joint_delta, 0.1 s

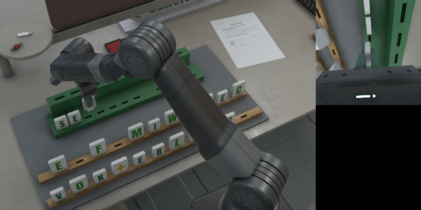R joints -31 55 64 0 61 -60, 621 261 121, 0 0 -100, 100 2 0, 11. Torso joints 438. Base. Camera -278 451 1223, 56 -28 -78, -45 -89 0

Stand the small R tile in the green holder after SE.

R493532484501481507489 B500500500
